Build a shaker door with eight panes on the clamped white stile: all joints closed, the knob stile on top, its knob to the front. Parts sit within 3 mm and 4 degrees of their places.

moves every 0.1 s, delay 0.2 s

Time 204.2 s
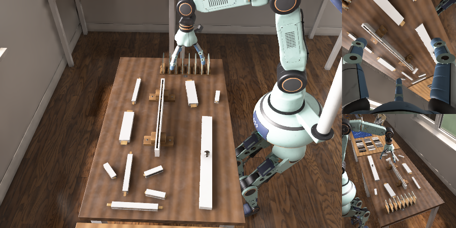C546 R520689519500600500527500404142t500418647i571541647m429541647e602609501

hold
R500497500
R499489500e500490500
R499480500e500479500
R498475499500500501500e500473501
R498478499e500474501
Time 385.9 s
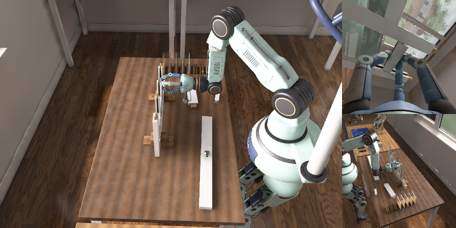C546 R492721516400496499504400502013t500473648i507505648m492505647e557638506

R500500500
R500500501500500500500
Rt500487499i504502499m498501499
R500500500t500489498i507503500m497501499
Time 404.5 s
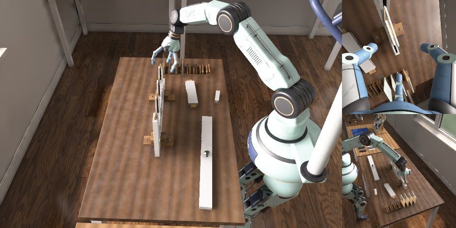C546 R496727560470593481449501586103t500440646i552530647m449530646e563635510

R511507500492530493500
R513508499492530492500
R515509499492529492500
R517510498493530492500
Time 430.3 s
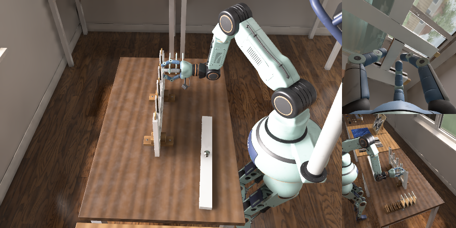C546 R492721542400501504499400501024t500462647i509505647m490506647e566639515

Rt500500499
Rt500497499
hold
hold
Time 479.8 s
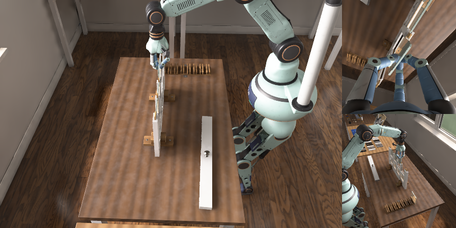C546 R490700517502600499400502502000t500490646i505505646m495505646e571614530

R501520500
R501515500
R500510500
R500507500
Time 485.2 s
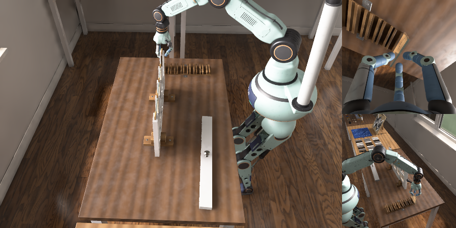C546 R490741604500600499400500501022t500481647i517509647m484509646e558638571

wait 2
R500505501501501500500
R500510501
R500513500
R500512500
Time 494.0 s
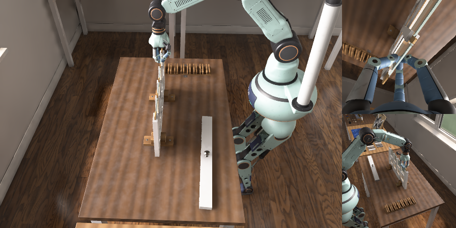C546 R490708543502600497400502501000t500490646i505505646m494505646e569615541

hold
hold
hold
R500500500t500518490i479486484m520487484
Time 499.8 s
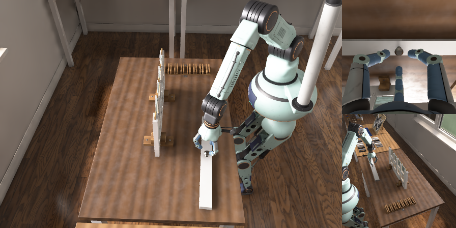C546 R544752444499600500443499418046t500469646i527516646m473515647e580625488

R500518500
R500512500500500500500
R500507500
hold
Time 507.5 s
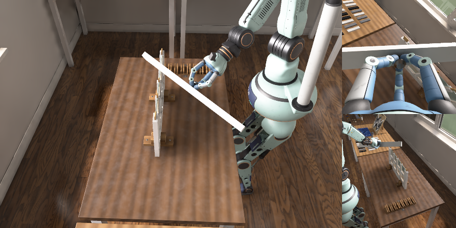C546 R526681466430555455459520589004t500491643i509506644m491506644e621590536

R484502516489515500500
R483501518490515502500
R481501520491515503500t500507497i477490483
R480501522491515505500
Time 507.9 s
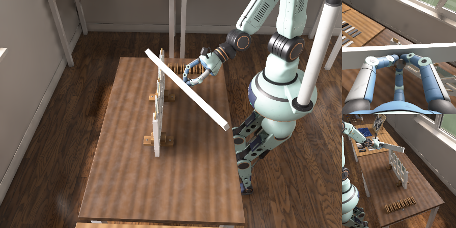C546 R518681474420547464481537591004t500491643i509506644m491506644e617591534

R480500524492515507500
R480500526494515509500
R480500527496516510500t500506497i479490484m519495489
R481501527498515511500
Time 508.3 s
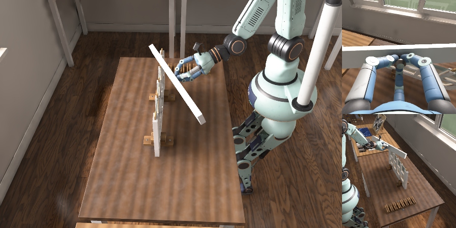C546 R510681483411538476496547588004t500491643i509507644m491506644e611593530

R481502527499514512500
R483504526500514512500t500505498i479491485
R485506523500514512500
R488507519501512513500
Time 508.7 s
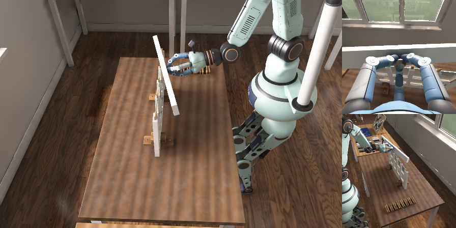C546 R501681495403522495507550586004t500491643i509507644m491506644e600597524

R492509513502509511500
R496513507501506507500t499504498i480491485m517496490
R499515502
R500509500
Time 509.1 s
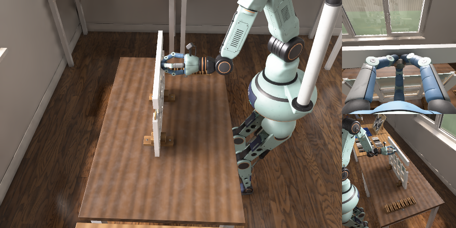C546 R496685503401506511512551585004t500491643i509507644m491506644e588604517

R500503500m518496490
hold
Rt499504498i479490484m519496489
hold
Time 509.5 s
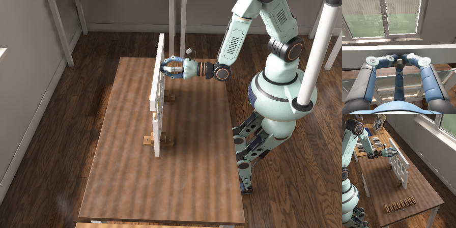C546 R496688503401504512513551585004t500491643i508507644m491506644e585606516

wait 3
R501503501
R502506502501499500500
R501508502
R501509501
R501509501
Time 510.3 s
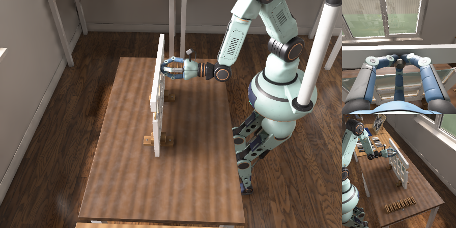C546 R496690504401504511512550586004t500491643i508507644m491506644e584607515

R500508500
R500505500
hold
hold
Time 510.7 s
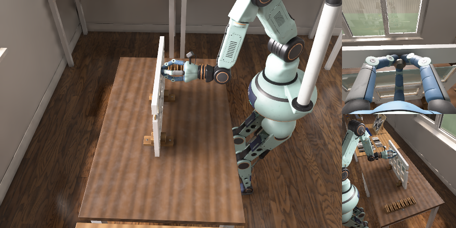C546 R496694504401504511512550586004t500491643i508507644m491506644e581610514

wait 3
R500501500t499504498i478490483m520495488
R500502500
R499502500
R499503501
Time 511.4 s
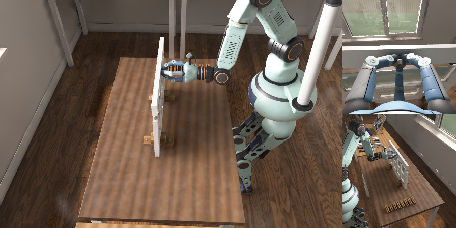C546 R496694504401504511512550586004t500491643i508507644m491506644e580610514

R500504501
R500504500
R500504499
R500503499
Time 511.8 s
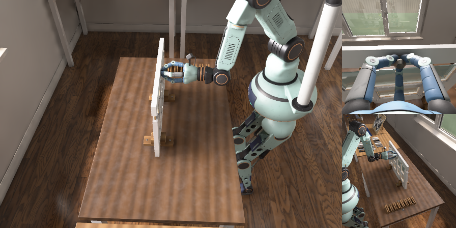C546 R496696504401504511512550586004t500491643i508507644m491506644e579611513

R501502500t499504499i478489482
R501501500
R501502500
R501502500t499503499i479490483m520496488
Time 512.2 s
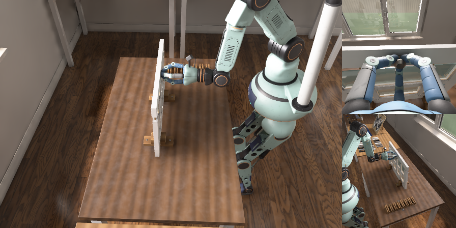C546 R496697504401504511512550586004t500491643i508507644m491506644e578612512

R501502500
R500503500t499502499i479490484m519496489
R500504500
R500504500
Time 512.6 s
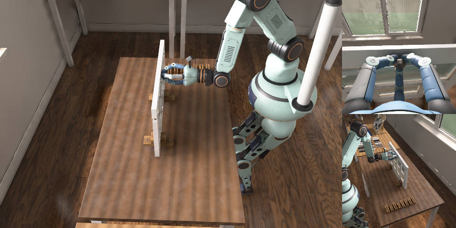C546 R496698504401504511512550586004t500491643i508507644m491506644e577613512

R500504500501499500500t499502499i478489483m520496488
R500504500t499503499
R500504500501500500500
R500505500t499504499i477489482m521495488
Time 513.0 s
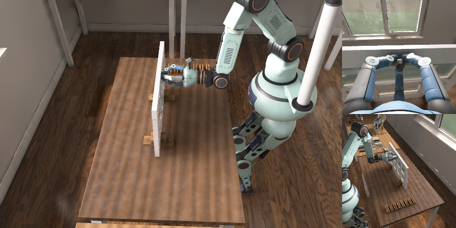C546 R496700504401504510511550586005t500490643i508507644m491506644e576615511

R500504500
hold
Rt499504499i478490483m519493488
Rt499503499m518493488
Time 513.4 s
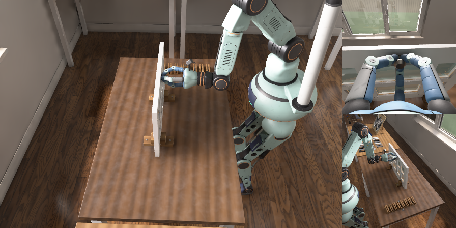C546 R496702504401504511511549586005t500490643i508506644m492508644e574616511

hold
R500500500500500500500
hold
hold
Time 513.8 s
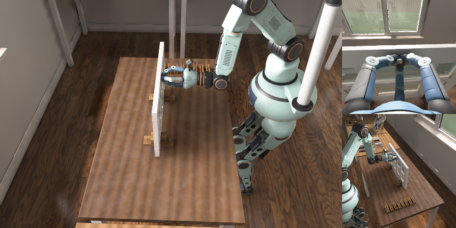C546 R496702504401504511511549586005t500490643i508506644m492508644e574616511

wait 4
Rt499503499i478491483m517492488
Rt499502499i484493489m512494492
Rt500501500i495498497m504498498
Rt500499500i501501500m499501500
Rt500496500i503502500m497502500
Rt500494500i505503500m494503500
Rt500480502i516508501m483508501
Rt500477503i516508502m483507502
Rt500480503i511506502m488505502
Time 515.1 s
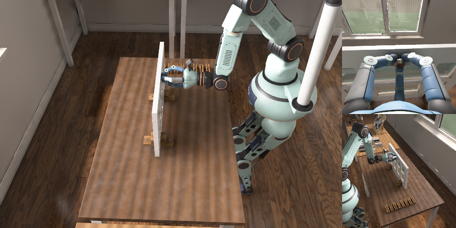C546 R496702504401504511511549586014t500486643i513509644m488510644e574616511

Rt500494502
Rt500502501
hold
Ri501500501
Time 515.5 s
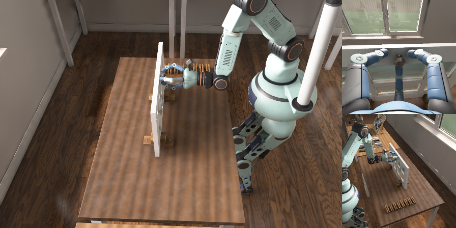C546 R496702504401504511511549586048t500465646i526516646m474516646e575616511

R501500500
R505501499
R509501499t500501500
R514501499
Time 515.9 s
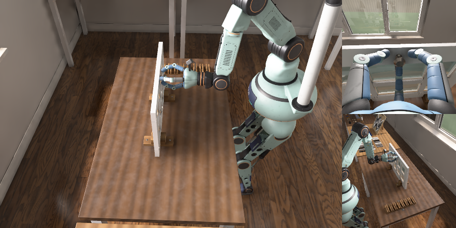C546 R496702504401504511511549586046t500468647i527516647m474516646e575616510

R518500497
R522499492501501500500
R527500484501502500500
R530500473
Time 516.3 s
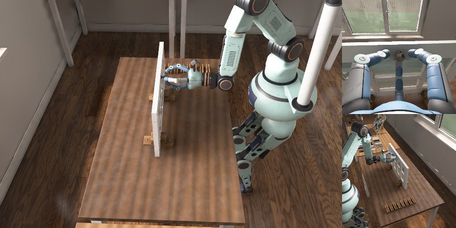C546 R505702502401504511512549587046t500469646i527516647m474516646e577615508

R530501466
R528500467500499500500
R523500472
R517500479
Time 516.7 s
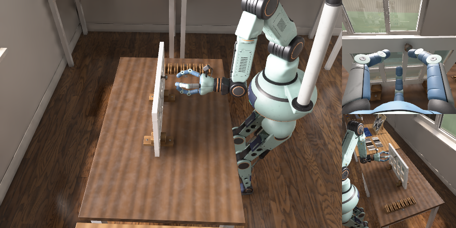C546 R518702490401504512512548587046t500469646i527516647m474516646e585615497

R510500487
R505500494500499500500
hold
hold
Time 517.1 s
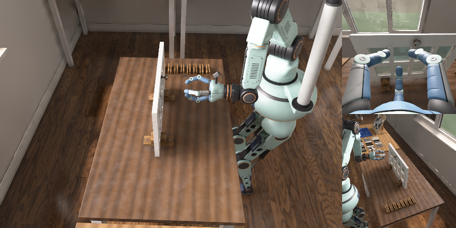C546 R523702483401504511512548587046t500469646i527516647m474516646e589615492

hold
hold
hold
hold
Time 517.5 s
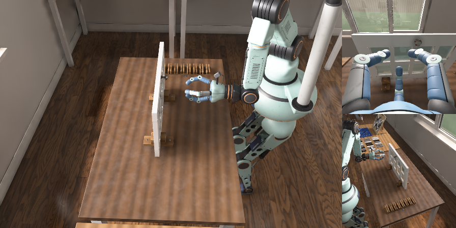C546 R523702483401504510511548587046t500469646i527516647m474516646e589615492

hold
hold
hold
hold
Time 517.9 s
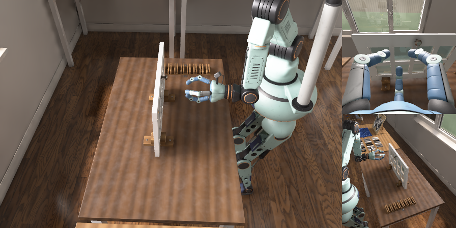C546 R523702483401504510511548587046t500469646i527516647m474516646e589615492

hold
hold
hold
hold
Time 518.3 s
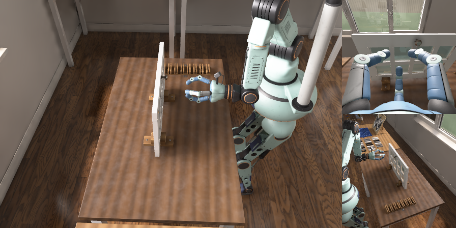C546 R523702483401504510511548587046t500469646i527516647m474516646e589615492

done
